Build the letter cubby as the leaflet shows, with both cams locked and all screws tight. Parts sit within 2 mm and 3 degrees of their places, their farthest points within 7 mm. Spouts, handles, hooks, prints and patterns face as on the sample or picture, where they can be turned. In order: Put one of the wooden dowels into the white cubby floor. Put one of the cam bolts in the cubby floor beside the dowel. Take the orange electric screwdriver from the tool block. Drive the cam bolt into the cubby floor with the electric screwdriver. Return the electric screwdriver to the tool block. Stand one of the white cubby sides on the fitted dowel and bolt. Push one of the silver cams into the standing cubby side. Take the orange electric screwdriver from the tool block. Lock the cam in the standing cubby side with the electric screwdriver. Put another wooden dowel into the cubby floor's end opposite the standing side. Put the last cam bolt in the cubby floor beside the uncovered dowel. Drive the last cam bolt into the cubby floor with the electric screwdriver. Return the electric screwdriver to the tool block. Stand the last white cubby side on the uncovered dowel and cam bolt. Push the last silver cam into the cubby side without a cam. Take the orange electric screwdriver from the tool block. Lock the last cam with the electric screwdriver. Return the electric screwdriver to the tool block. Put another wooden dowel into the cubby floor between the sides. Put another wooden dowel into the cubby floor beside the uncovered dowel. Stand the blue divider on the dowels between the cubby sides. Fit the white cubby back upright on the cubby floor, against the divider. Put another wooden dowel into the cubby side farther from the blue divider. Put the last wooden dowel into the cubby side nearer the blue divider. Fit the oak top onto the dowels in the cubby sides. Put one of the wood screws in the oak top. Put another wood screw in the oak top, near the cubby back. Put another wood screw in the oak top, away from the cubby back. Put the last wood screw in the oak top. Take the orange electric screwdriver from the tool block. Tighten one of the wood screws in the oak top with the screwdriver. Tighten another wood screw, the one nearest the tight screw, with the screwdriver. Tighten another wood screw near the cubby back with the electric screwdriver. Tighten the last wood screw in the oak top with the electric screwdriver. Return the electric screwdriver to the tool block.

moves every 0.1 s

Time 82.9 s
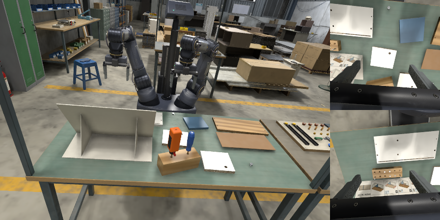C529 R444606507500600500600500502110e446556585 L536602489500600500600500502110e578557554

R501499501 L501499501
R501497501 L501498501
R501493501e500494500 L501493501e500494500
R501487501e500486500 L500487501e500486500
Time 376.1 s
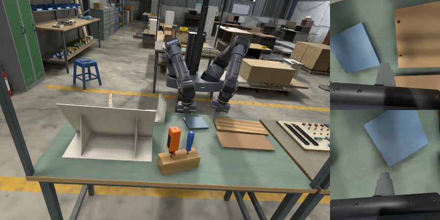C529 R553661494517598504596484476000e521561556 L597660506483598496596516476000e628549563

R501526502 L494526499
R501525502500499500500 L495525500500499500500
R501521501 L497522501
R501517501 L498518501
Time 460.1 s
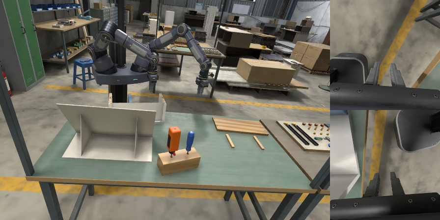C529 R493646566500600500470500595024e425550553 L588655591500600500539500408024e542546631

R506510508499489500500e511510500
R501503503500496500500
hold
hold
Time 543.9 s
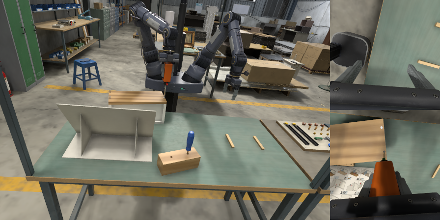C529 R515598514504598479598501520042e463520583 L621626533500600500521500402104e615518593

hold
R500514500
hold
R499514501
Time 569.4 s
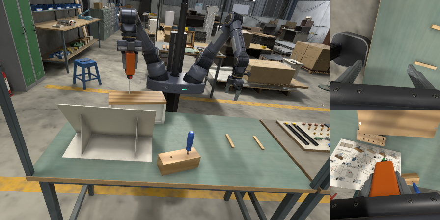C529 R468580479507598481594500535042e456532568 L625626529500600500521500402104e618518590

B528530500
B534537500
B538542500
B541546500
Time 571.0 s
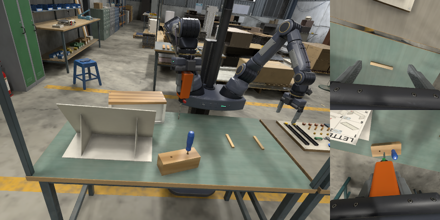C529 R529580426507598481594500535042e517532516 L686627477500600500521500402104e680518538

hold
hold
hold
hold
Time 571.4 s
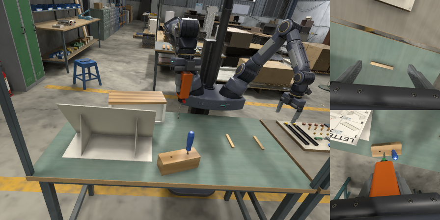C529 R528580426507598481594500535042e517532515 L686627477500600500521500402104e679518538

hold
R498510494
R497524486
R496539483
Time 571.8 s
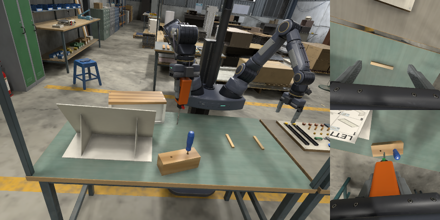C529 R527587422507598481594500535042e517534512 L686627477500600500521500402104e680518538

R496546484
R496549485
R496548485
R496538485
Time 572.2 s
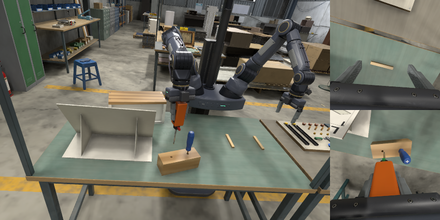C529 R526609415507598481594500535042e516542505 L686627477500600500521500402104e680518538

R496527486
R498513492
hold
R500497501
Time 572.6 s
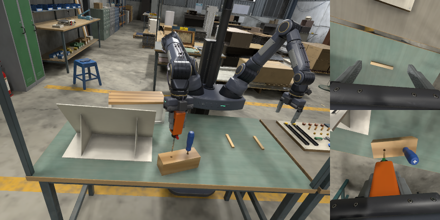C529 R525615411507598481594500535042e516547500 L686627477500600500521500402104e680518538

hold
R500499502
R501505501500500499500
R501511501
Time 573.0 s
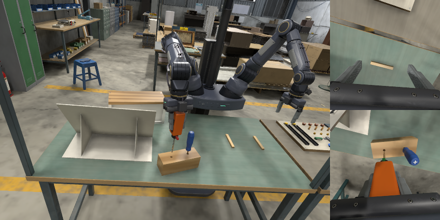C529 R525616411507598481594499535042e516548500 L686627477500600500521500402104e680518538

R500513501
R500511501
R500510502
R501508502
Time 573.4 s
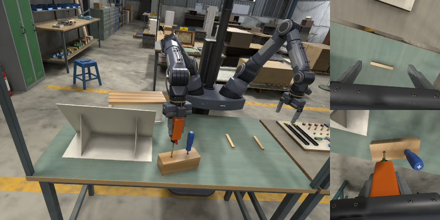C529 R525622411507598481594499535042e515549499 L686627477500600500521500402104e680518538

hold
R500500501
hold
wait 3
R501497502
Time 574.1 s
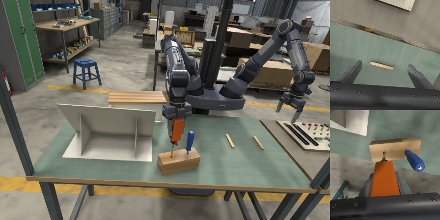C529 R525623411508598481594499535042e515550499 L686627477500600500521500402104e680518538

hold
hold
hold
R500511501
R500523501
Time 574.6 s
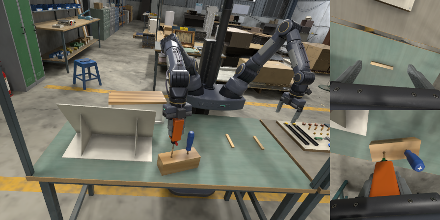C529 R525625411507598481594500535042e514550499 L686626477500600500521500402104e680518538

R500528502e494513495
R500523502
R500517502
R501509501
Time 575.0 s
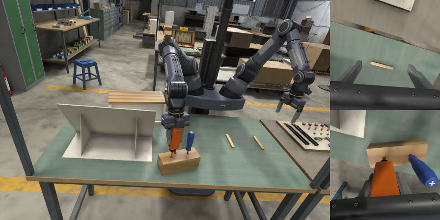C529 R525635411508598481594500535042e513554497 L685627477500600500521500402104e680518538

R501505501
hold
hold
R500497502
R500498502500500500522 L500500501500500500466
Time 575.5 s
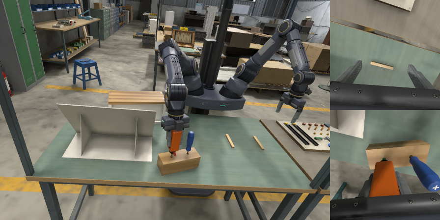C529 R525637411507598481594500535042e513555497 L686627477500600500521500402104e680518538

hold
hold
hold
hold
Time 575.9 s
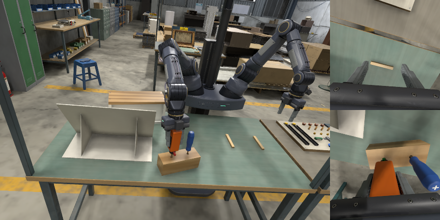C529 R525637411507598481594500535063e513555497 L686627477500600500521500402070e679518537

hold
R500497501
R500485501
R500472501
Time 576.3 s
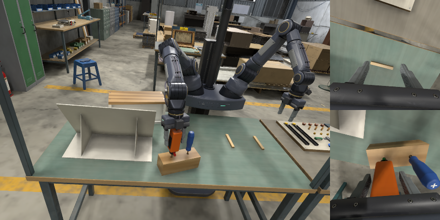C529 R525633411507598481594500535064e513553498 L685627477500600500521500402070e679518537

R501462501
R501457501500500500506
R500458504
R499459507 L500499501
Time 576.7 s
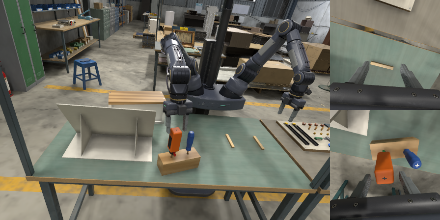C529 R525617412507598481594500535064e515548500 L686627477500600500521500402070e679518537

R500464514
R500472519
R500485515
hold
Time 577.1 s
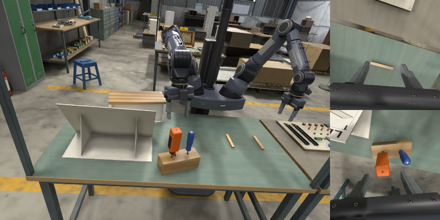C529 R525606418507598481594500535070e515541507 L685627477500600500521500402070e679518537

hold
hold
hold
hold
hold
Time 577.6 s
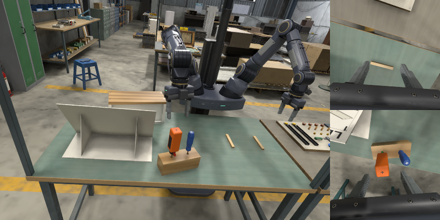C529 R525606418507598481594500535070e515541507 L685627477500600500521500402070e679518537

hold
L501500501
hold
hold
hold
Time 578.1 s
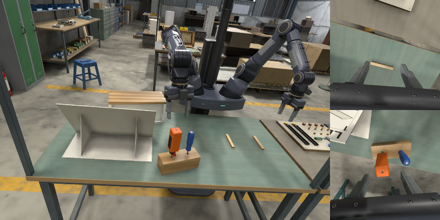C529 R525606418507598481594500535070e515541507 L686627477500600500521500402070e680518537

hold
hold
hold
hold
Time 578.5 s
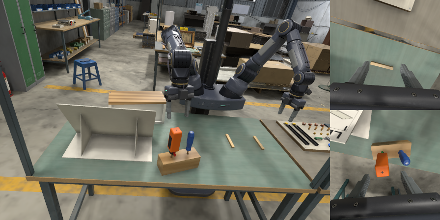C529 R525606418507598481594500535070e515541507 L686627477500600500521500402070e680518537

hold
hold
hold
hold
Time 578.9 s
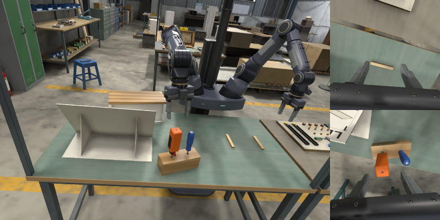C529 R525606418507598481594500535070e515541507 L686627477500600500521500402070e680518537

done
